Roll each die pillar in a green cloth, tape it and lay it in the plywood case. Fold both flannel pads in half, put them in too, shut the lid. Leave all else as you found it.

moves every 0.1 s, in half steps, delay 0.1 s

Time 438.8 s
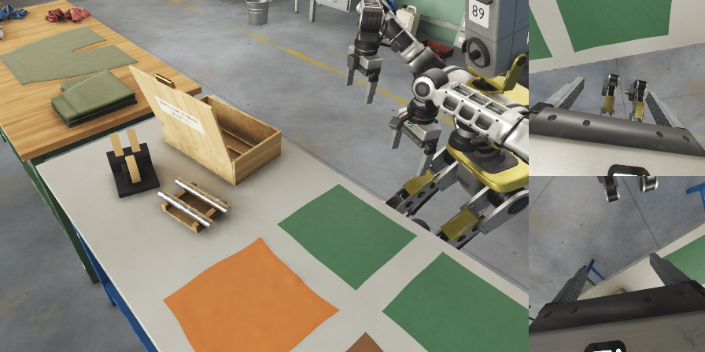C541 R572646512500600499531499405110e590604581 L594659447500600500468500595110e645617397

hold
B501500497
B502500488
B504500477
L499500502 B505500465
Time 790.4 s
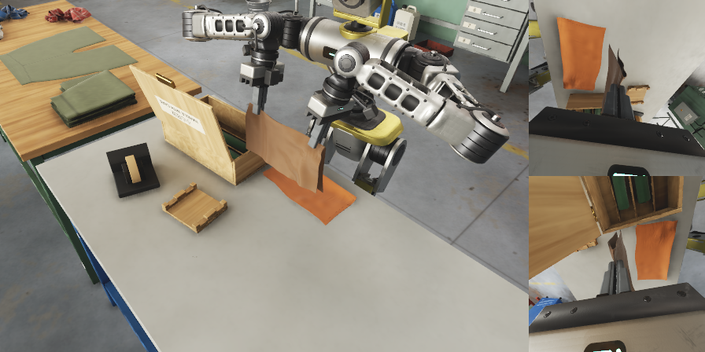C541 R496637470488597481571522567002e453600529 L530637433473596498429478433002e605610404

R440496575499498502500 L445496580
R438498572499496502500 L442498576499498502500
R436500571499496502500 L440498575498498504500
R436500571499498502500 L439500574498496504500
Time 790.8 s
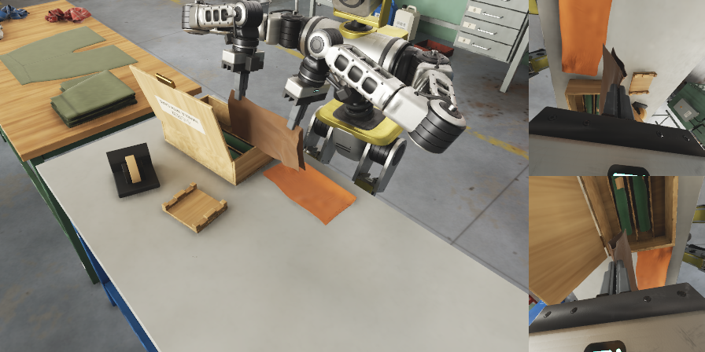C541 R482636488487597479569524568002e449604552 L516636453471596496431476432002e585606407

R434500570499498502500 L439500573496496503500
R433500567498496504500 L438500572
R434500566498496504500 L439500570499498502500
R435500564498498504500 L439500568498496504500
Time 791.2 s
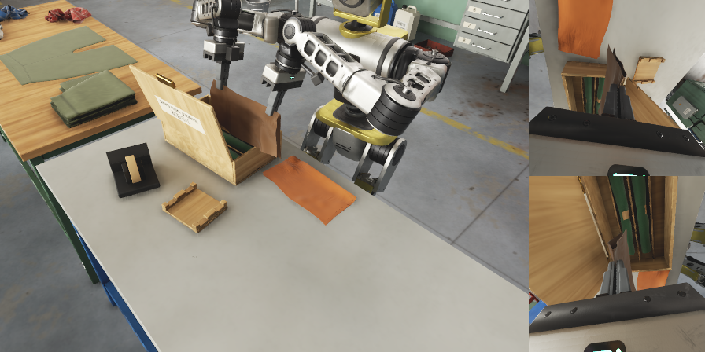C541 R468636503486596477567526570002e452608576 L503636469470595493432474431002e565602416

R434500561498498504500 L439500566497496505500
R431502558498498504500 L438502563497498505500
R429506554496498504500 L434506557498498504500
R428510547496498504500 L431510549496498504500
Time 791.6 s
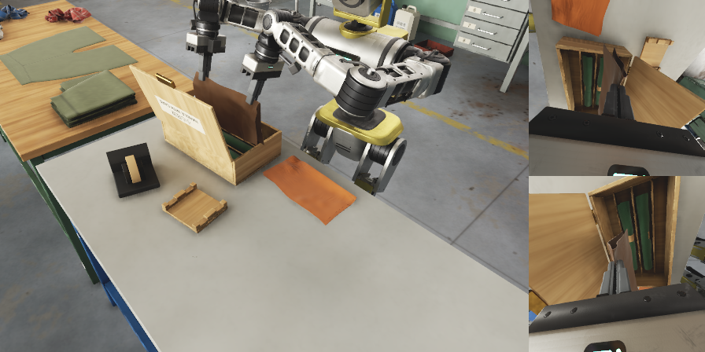C541 R453636516484596476565529570002e461610595 L490636483468594491435471430002e551599429

R438514530496498504500 L439512532496498504500
R454518511496498504500 L454516511495500506500
R468524493495500506500 L469524491495500506500
R476530481495500506500 L476532481495500506500
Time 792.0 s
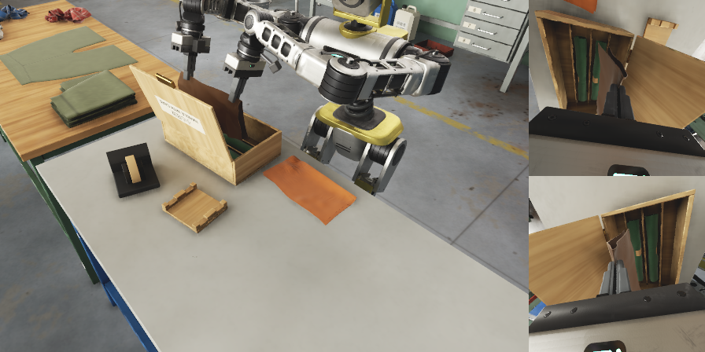C541 R441639522482594472563533570002e468611603 L478639488465593487437466430002e543599440

R481528480496500504500 L481530480496500504500
R488524483496500503500 L488524483496500503500
R495514491 L495514491
R499504497499500502500 L499504497
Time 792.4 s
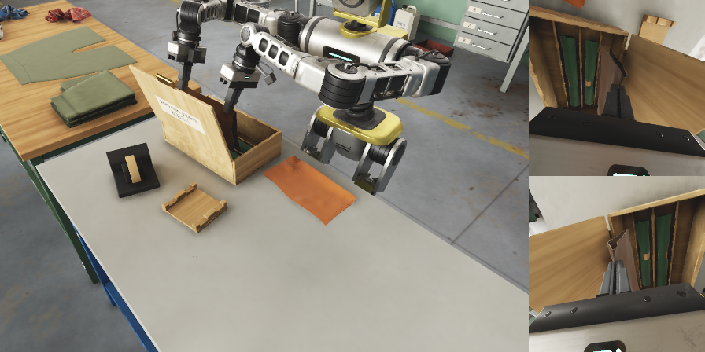C541 R438645518479593469562537569002e467611602 L474645484463591484438463431002e543601440

hold
hold
hold
hold
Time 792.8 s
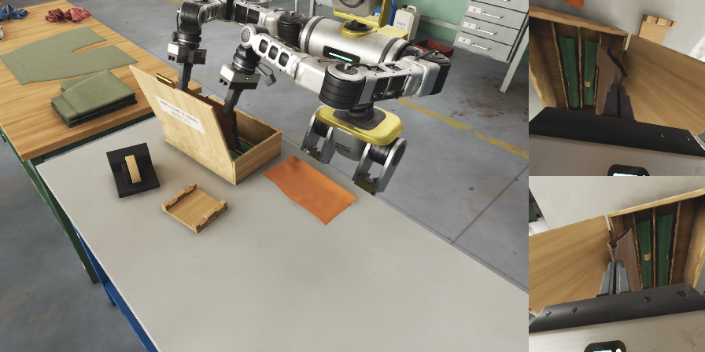C541 R438645518479593469562537569002e467611602 L474645484463591484438463431002e543602439

hold
hold
hold
hold
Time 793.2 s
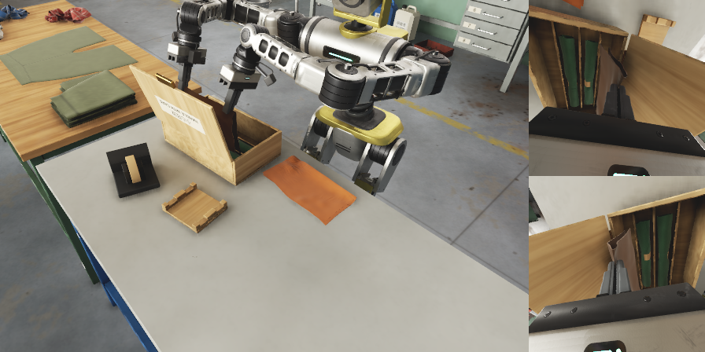C541 R438645518479593469562537569002e467611602 L474645484463591484438463431002e543602439

hold
hold
hold
hold
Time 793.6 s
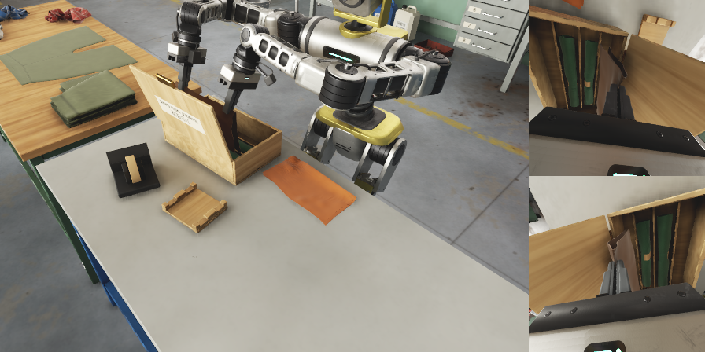C541 R438645518479593469562537569002e467611602 L474645484463591484438463431002e543602439

hold
hold
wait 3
R496508496 L494508495
R490518488 L489516490
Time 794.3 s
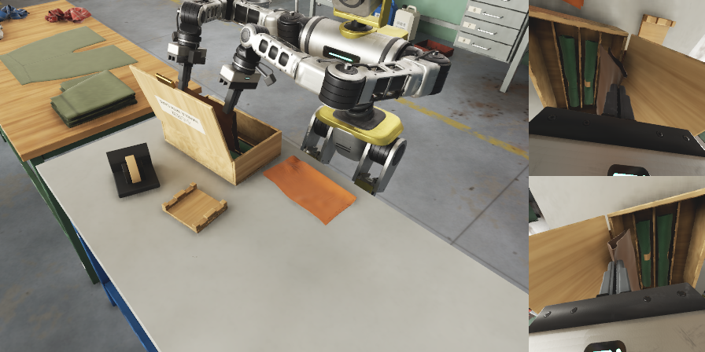C541 R438645518479593469562537569002e467611602 L474645484463591484438463431002e543602439

R486528484 L487526485
R486532484 L486534484501500503500
R490534488497500501500 L490536488
R496534496 L494534495
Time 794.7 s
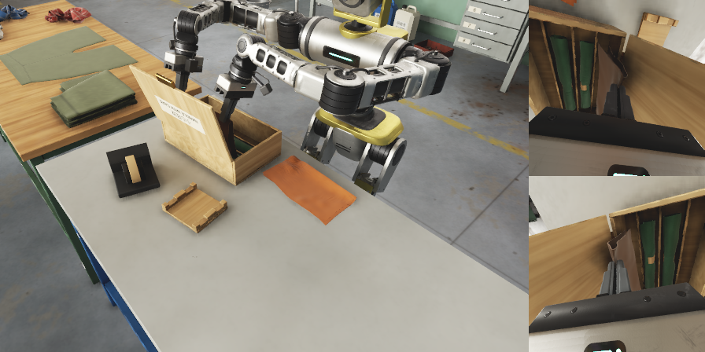C541 R435652514479593469562537569002e465612600 L471652481462591485438462431002e543605439

R501532503 L500532500
R504532504 L504530504
R509528509 L511528510
R513522515501500498500 L514522516
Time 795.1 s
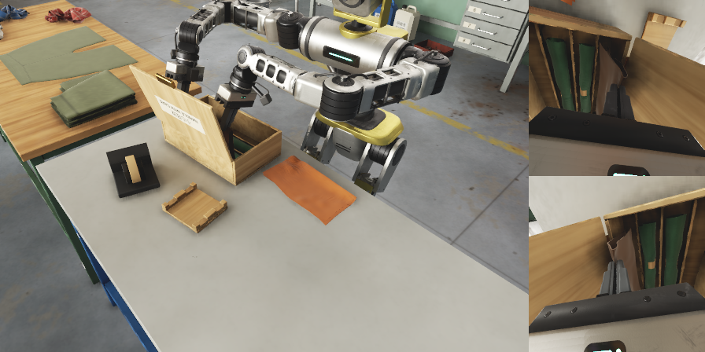C541 R435659515479592468562538569002e466612601 L472659482462591485438462431002e543608438

R520518523e516502521 L522518524501500498500
R526516529503500499500e522502527 L526516529
R529516532503500499500e526500529 L529518532502500496500
R529518532504500497500 L527518531504500497500
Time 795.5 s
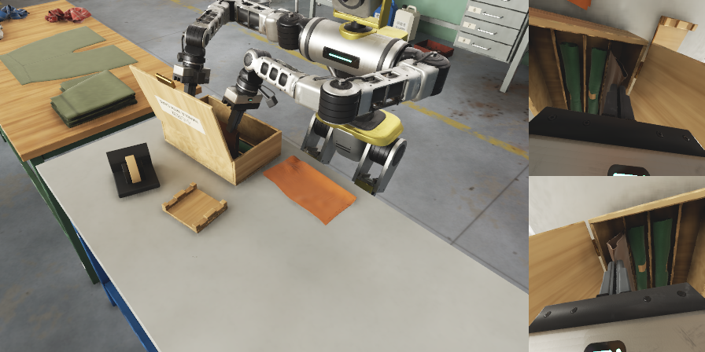C541 R440663520479593470563536569002e470612605 L476662487463592485438463431002e542610439

R526524529504500496500 L526524529504500496500
R524526528504500496500 L524526528504500496500
R524528528504500496500 L524528528504500496500
R524528528504500496500 L524528528504500496500
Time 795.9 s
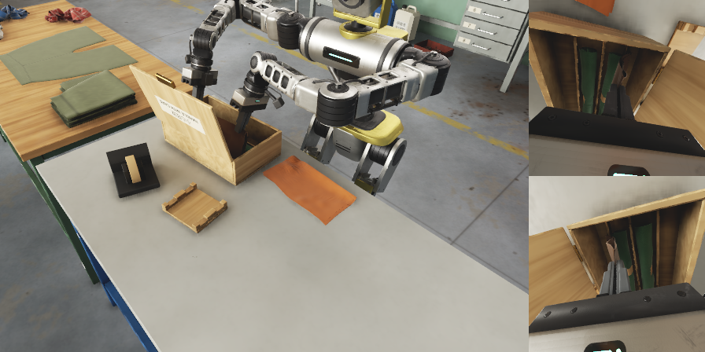C541 R445668526482594472564533570002e475611610 L482668493465593488437467430002e541613440

R523528525505500494500 L523528525506500496500
R522528524507500495500 L522528524507500495500
R520528523507500495500 L521528521507500495500
R518528522507500495500 L519526520505500494500
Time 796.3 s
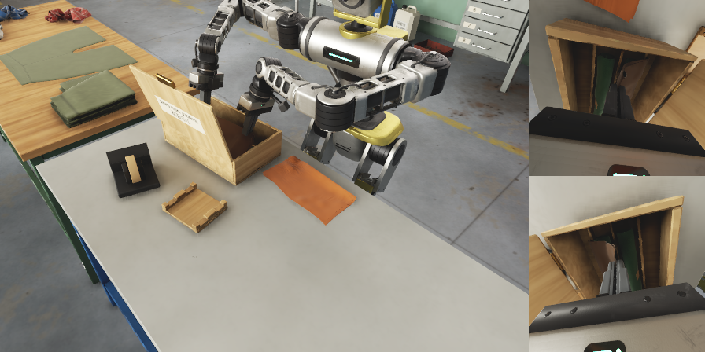C541 R450674532486596476565527571002e479609613 L487674498469595492435473429002e541617441

R517526520508500493500 L517526520506500492500
R516524517508500493500 L515524519508500493500
R515524514508500493500 L514524516508500493500
R512522512508500493500 L512520512508500493500
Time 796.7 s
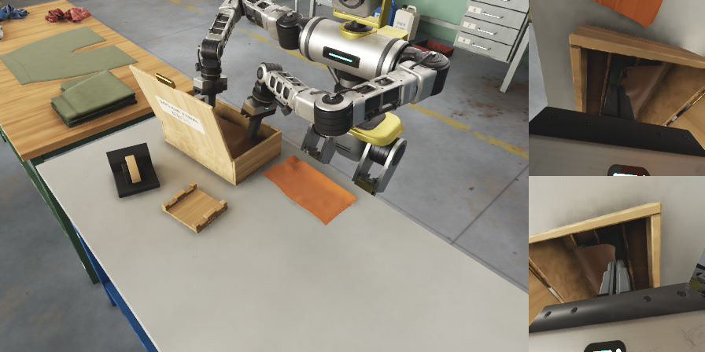C541 R454679536491598482566520572002e479609613 L491679503474596497434480427002e541621442

R508516511507500495500 L507514508507500495500
R506510505504498496500 L504510504506500496500
hold
hold
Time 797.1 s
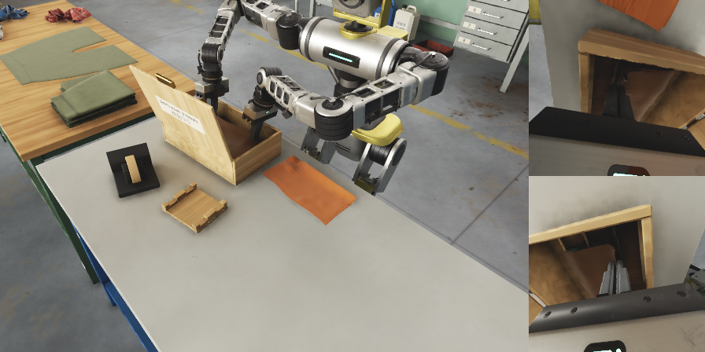C541 R456683537495599486566514574002e478609612 L492682504477597502434486427002e541624441

R499500502 L500500500
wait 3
R499500502500502500510 L502500501499500497510
R499498502500502500520 L501500503499498497519
R499496502503500499500 L501498503
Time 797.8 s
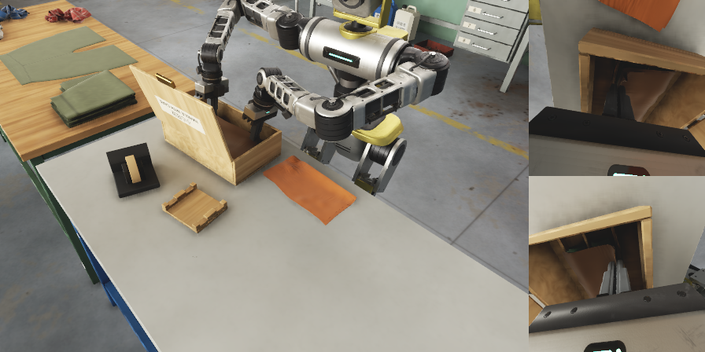C541 R456683538494599486567514573004e478609612 L492682504478597501433486427002e541624442

R500492500504500497506 L502494501501500498507
R501488498 L501488498504500497500
R501484498504500497503 L499484497504500497503
R499474497504500497500 L499474497504502497500
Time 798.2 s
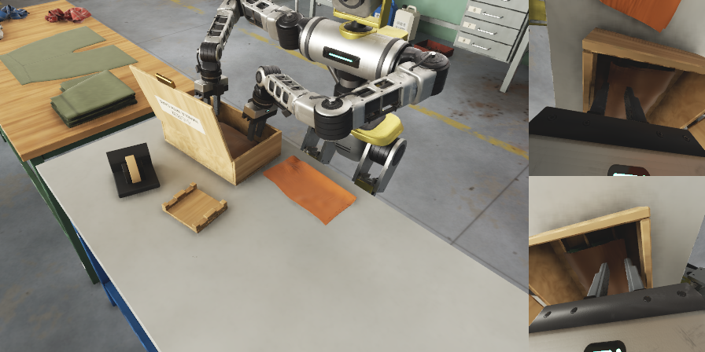C541 R456681538496599487567512573028e478609612 L493681505479598502434488426028e541623442

R497462496504500497503 L499462497504502497503
R499452497504502497500 L498452495504500497500
R500446496504502497500 L498446495504500497500
R499450493502500496500 L496450494502500496500
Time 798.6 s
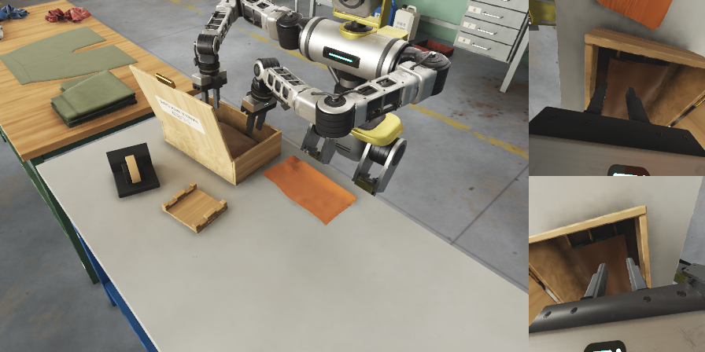C541 R455673537498599490568509573034e477609611 L492673504481598505433491426034e542620440

R498462495 L498460495
R499480497501500498500 L499478497
R500492500502500501503 L501494498500500500503
R500500500500500500500
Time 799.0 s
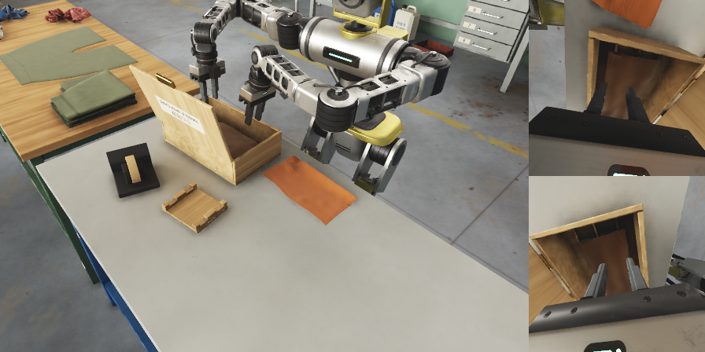C541 R455665536499600491568507573034e476609610 L492665503483598506433493426034e542616440

hold
hold
hold
R500494500 L500496500
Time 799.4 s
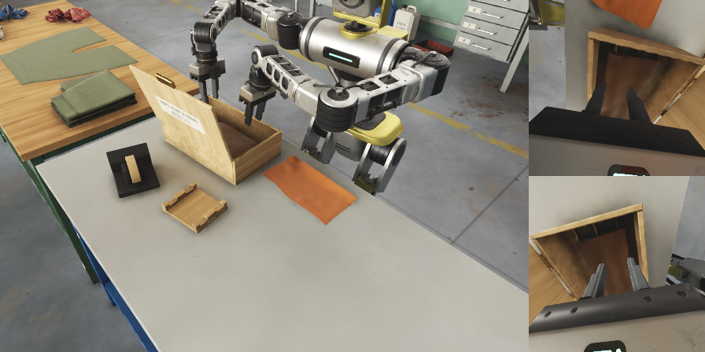C541 R455665536499600491568507573037e476609610 L492665503483598506433493426037e542616440

R500482500e498490499 L499482502e500486500
R500466500e498472499 L499464502e500468500
R500454500e498458499 L500454500e500456500
R500454500e500454500 L500454500e501454498
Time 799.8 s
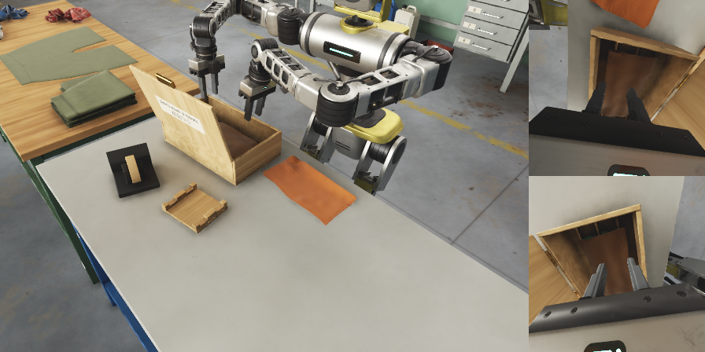C541 R455659536499600491568507573037e476607610 L492659503483598506433493426037e541613440

R500462500e500454500 L500462500e501458498
R500476500e500468500 L500476500e501472498
R500490500 L500490500
hold
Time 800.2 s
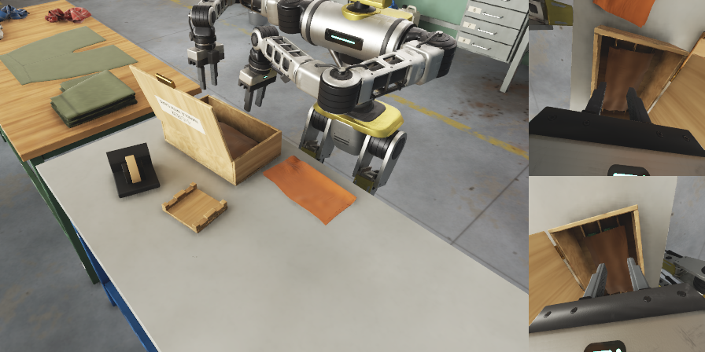C541 R455652536499600491568507573037e476598610 L492653503483598506433493426037e542604440

hold
hold
R511500483 L507502481
R521502461503502499497 L518504460503502499497
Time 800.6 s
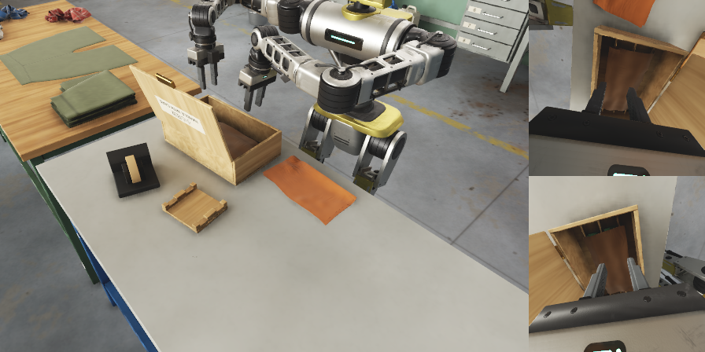C541 R455652536499600491568507573037e476598610 L492652503483598506433493426037e541604440

R537506438 L532506435503504499500
R548508426501504498500 L541506422503504499500
R555510425501504498500 L547508418502504496500
R557512426501504498500 L550510422502504496500
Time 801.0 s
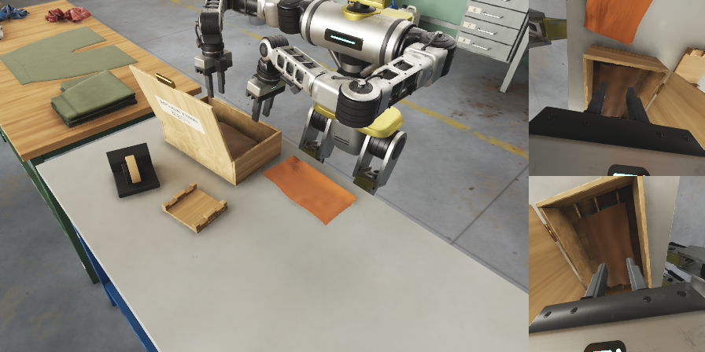C541 R464654523500600493570505572034e466600601 L499654488483598508431494428034e550606428

R557512430501504498500 L552512426501504498500
R560512434504504497500e452518407 L555512429503504499500
R563512435e459516402 L561514432504504497500
R566514434501504498500e468518397 L564514434502504496500
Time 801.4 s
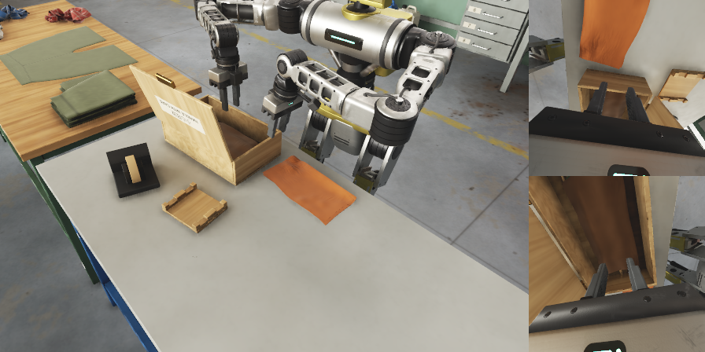C541 R477656508501600494571503570034e454605582 L511656472485598511429496430034e566608415

R574516441501504498500e476522395 L570516436501504498500
R578516445502504496500e485518390 L575518439501504498500
R580516450502504496500e496520391 L577518444502504496500
R579520457501504498497 L574518450502504496497
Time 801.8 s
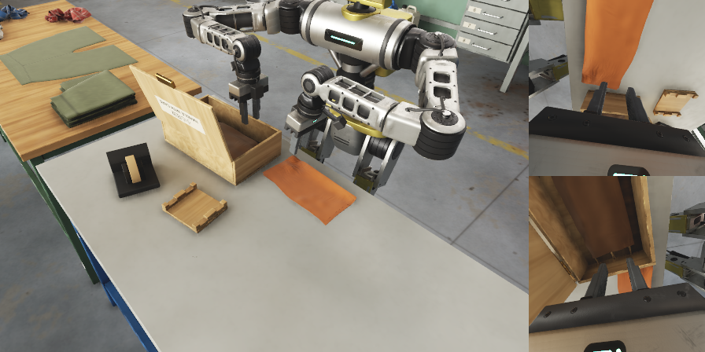C541 R492660495502600496573501568034e449609558 L526660458486598512427498432034e587610407

R575524466501504498500 L570522459
R570524472 L564526465501502498500
R563530480 L559532476
R558536486 L557538484498502499500
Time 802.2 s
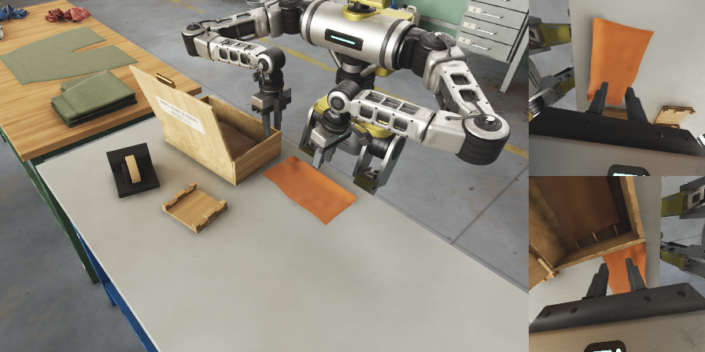C541 R508665487503600496575500566031e451614537 L541665450488598514425500434031e607611404

R553542493 L554542491
R550546498497502501500 L550546498
R543548503 L545548504499500502500
R536546509499500502500 L536546509
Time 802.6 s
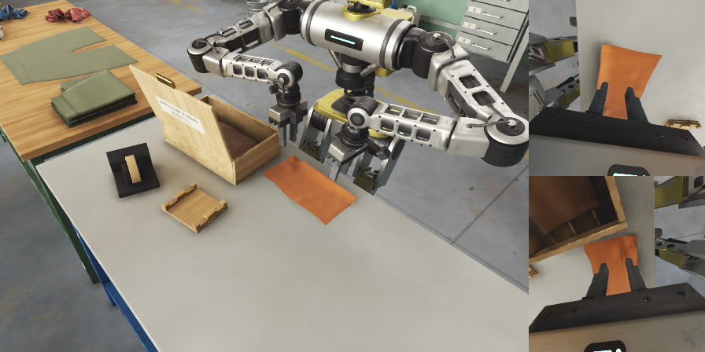C541 R520675486502600495575501566031e456621526 L552675448488598513425499434031e621614407

R528542512498498504500 L528542512496500503500
R523540512496498503500 L523540512496500503500
R519538512496500503500 L519540512496500503500
R517536511496500503500 L515536510496500504500
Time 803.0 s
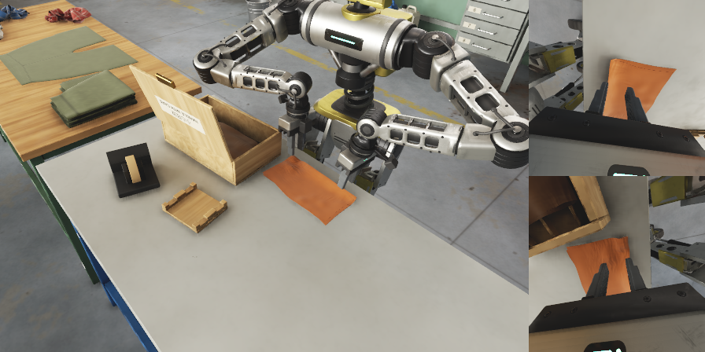C541 R525684488500600494575504566031e460628523 L558684451486598511425496434031e628617409

R512528508496500503500 L512528508
R508520506 L508520506499500502500
R503510504
L502504501
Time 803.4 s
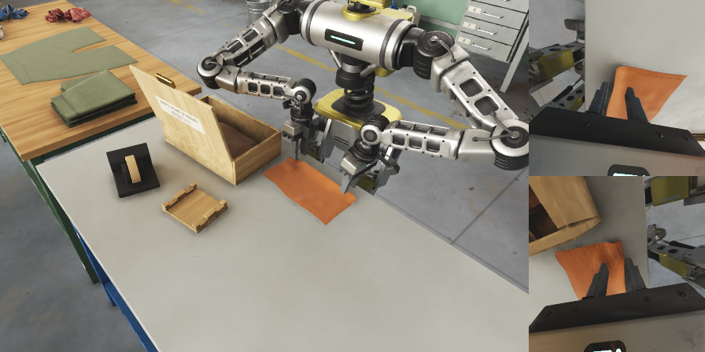C541 R528689490499600492575506566031e462633522 L561689452484598509425494434031e630620411

hold
R500500500
hold
R500504500 L500502500
R500508500 L500506500
R501512503499500502500 L500510500
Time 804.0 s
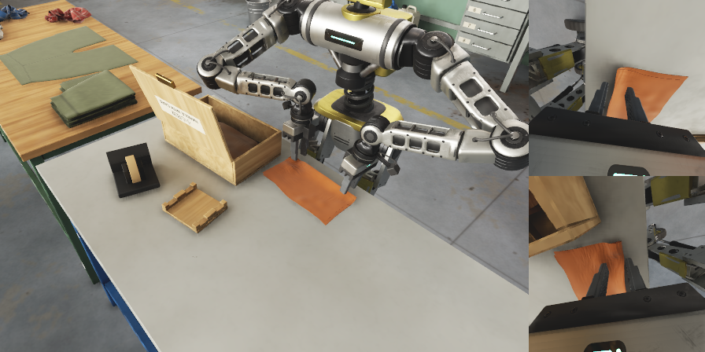C541 R528690490499600492575506566031e462633523 L561690452484598509425494434031e630620411

R501514503 L498514499499498502500
R502516501 L500514500
R502516501 L500514500
R502512501 L500512500
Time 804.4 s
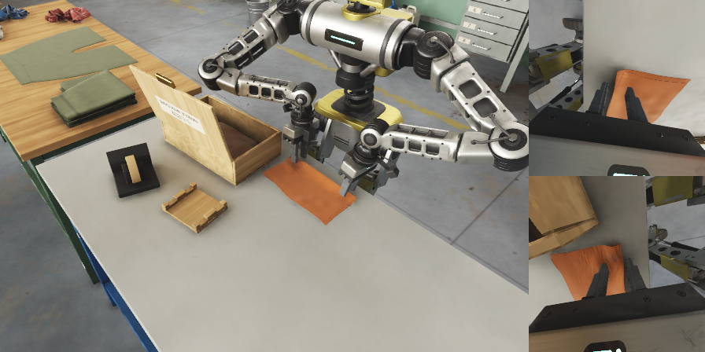C541 R528692490498600492575507566031e463635523 L561692452483598509425493434031e630622411

R502510501 L500508500e494498499
L500504500
hold
hold
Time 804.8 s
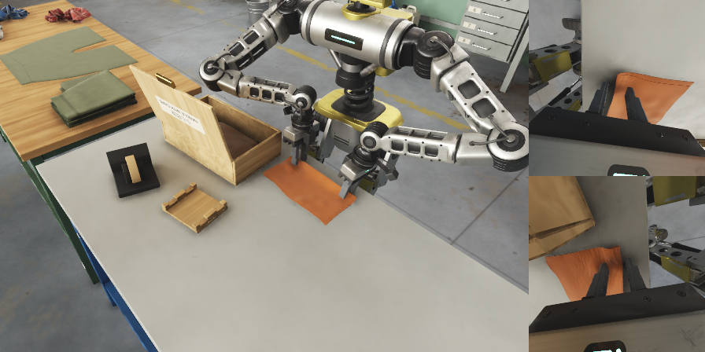C541 R528695490498600491575507566031e463635523 L561694452483598508425493434031e629622411

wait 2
R498502499 L500502500
R498504499
R500504500 L499502502
R500504500 L500502500
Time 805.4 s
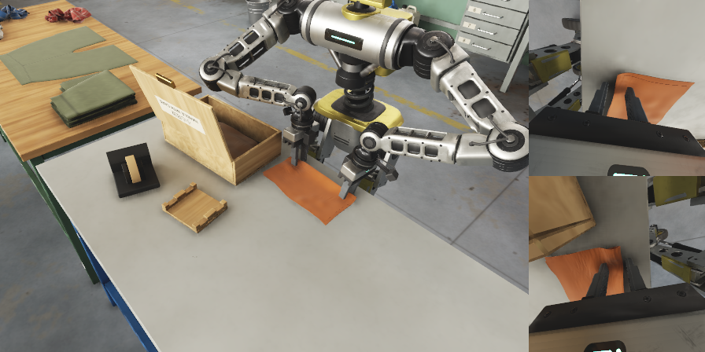C541 R528695490498600492575507566031e463636524 L561695452483598508425493434031e629622411

L500502500
L500502500
hold
hold
hold
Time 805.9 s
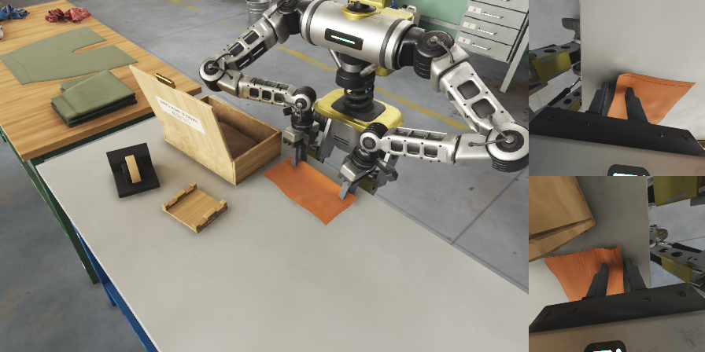C541 R528695490498600492575507566031e463636524 L561695452483598508425493434031e629622411

R500502500500500500495 L498500499500500500495
R498504499 L496502498
R496504496500500500495 L497502496500500500496
R496502496 L497502496
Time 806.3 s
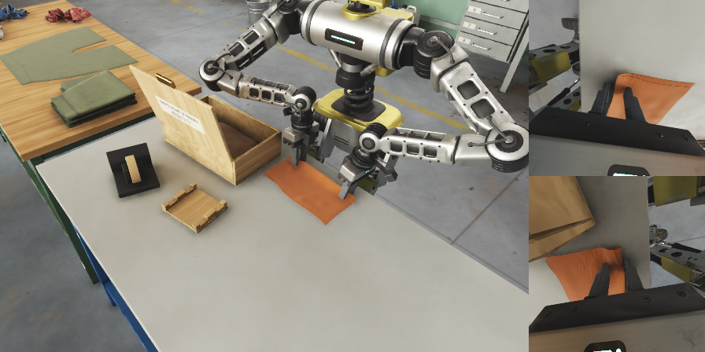C541 R528696490498600492575507566023e463636524 L560695452483598508425493434022e629622411

R496502496499500502495 L496502496500500500496
R495502497
R495502497500500500495 L496502498500500500495
R496504496 L496502496
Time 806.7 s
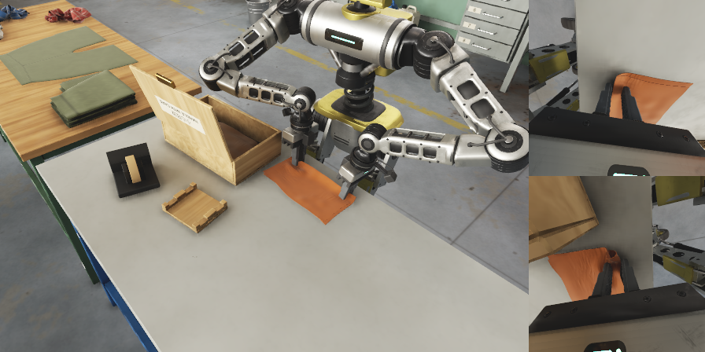C541 R527696490497600491575508566014e463635524 L559695452483598508425493434013e628622411

R497502496500500500496 L496502496500500500496
R496502498
R496504498500500500497 L496502498500500500497
R495502497 L496504496
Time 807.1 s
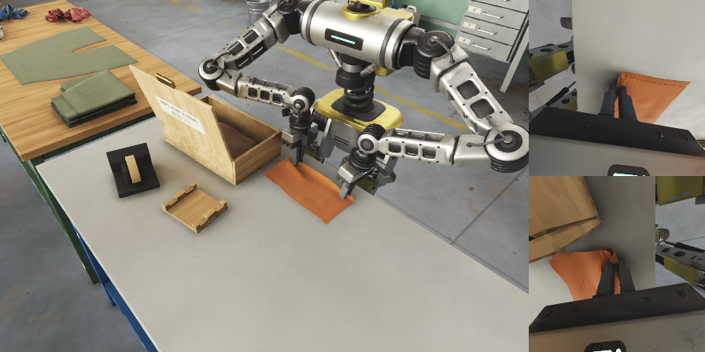C541 R527695489497600491575508566004e463635524 L559695451483598508425493434003e628622411

R495504497500500500495 L496502496
R495504497 L496502496
R495502497
hold
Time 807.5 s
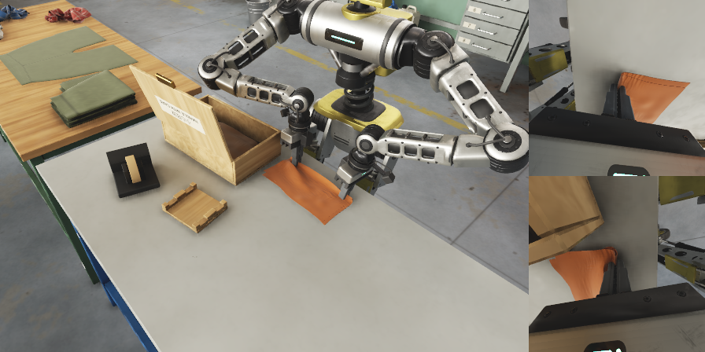C541 R526695488498600491575508566002e463635524 L558695450483598508425493434002e627622410

R498504499
hold
L500504500
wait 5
R497494496501500498500 L497496496
R493484492 L495484493501500498500
R488472488501500498500 L490470488
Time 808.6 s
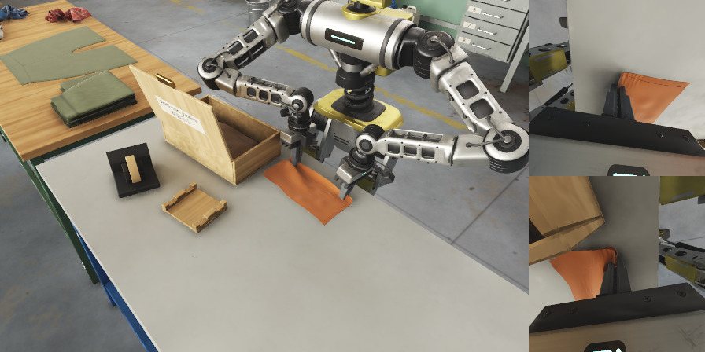C541 R526695488498600491575507566002e462634524 L558695450483598508425493434002e627622410

R486460484503500499500 L487458485501502498500
R483452480 L484452483
R481448480501500498500 L481448480501500498500
R478444478 L480444477500500500500
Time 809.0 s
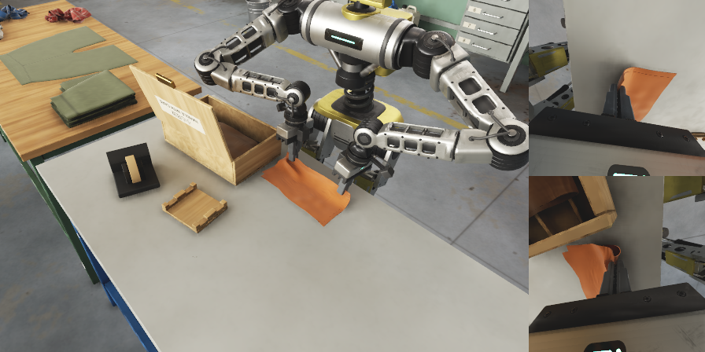C541 R523687485499600493575506566002e460629523 L555687447484598509425494434002e626618409

R477442475499500502500 L477440475499500502500
R476438472498500504500 L476436472496500503500
R476434472497500505500 L476434472496500503500
R475432474 L475432474496500503500
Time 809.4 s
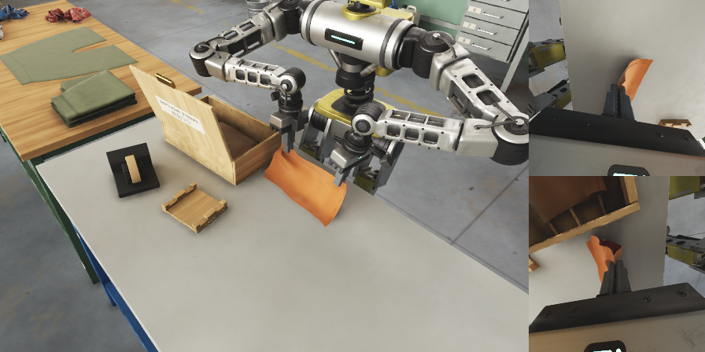C541 R518674479499600492575507566002e458622522 L550674442483598508425493434002e625613407

R477430475496500503500 L476432477496500503500
R475426479496500504500 L478428480496500503500e488462492
R476424481496500504500 L479422483496498504500e487462494
R478420485496498504500 L478420487495498506500
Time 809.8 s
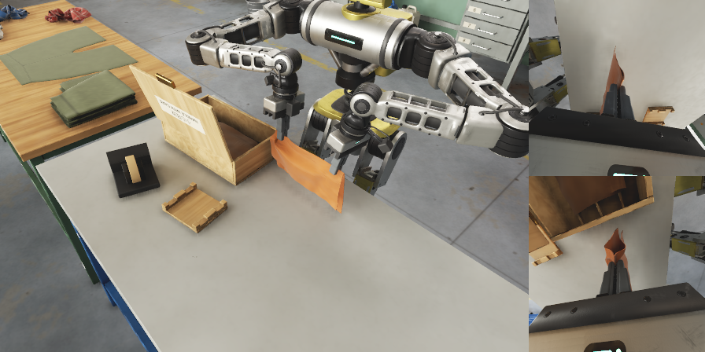C541 R512659474496599489575510566002e456612521 L545658437481598506425489435002e622606406

R477422488495498506500 L478424491496498504500
R475436492495498506500e495454506 L478436496496498504500
R474452498496498504500 L477452502496498504500
R465466512496498504500e486454538 L465468516496498504500
